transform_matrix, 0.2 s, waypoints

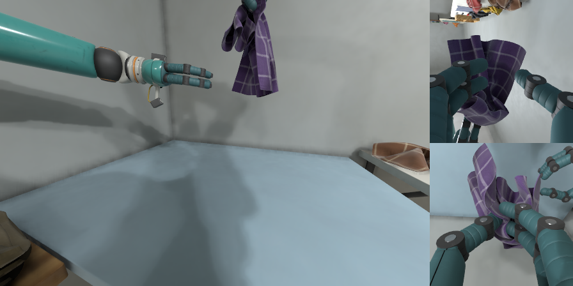R 524 -117 380, 31 -1 -95, 25 97 7, 0, tips 0 -6 147, 12 6 148, -12 6 148. L 587 -19 244, -3 -99 -14, 100 -3 0, 30, tips 0 24 145, 12 -23 147, -12 -23 146. Base. Head -5 15. Camera 195 -8 187, 96 -9 -26, -9 -100 0
right matrix: -0.919 0.248 0.307 0.524 0.256 0.967 -0.012 -0.117 -0.299 0.068 -0.952 0.380; gripper: 0.000; thumb: 0.000 -0.006 0.147; index: 0.012 0.006 0.148; middle: -0.012 0.006 0.148
left matrix: 0.009 0.999 -0.033 0.587 0.142 -0.034 -0.989 -0.019 -0.990 0.004 -0.142 0.244; gripper: 0.030; thumb: 0.000 0.024 0.145; index: 0.012 -0.023 0.147; middle: -0.012 -0.023 0.146
base: 0.000 0.000 0.000
head: -0.088 0.260

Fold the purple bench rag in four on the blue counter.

right matrix: -0.920 0.248 0.304 0.515 0.257 0.966 -0.013 -0.116 -0.297 0.066 -0.953 0.379; thumb: 0.000 0.025 0.126; index: 0.012 -0.021 0.133; middle: -0.012 -0.021 0.132
left matrix: 0.006 0.998 -0.060 0.598 0.160 -0.060 -0.985 -0.034 -0.987 -0.004 -0.160 0.251
base: 0.000 0.000 0.001
head: -0.090 0.260
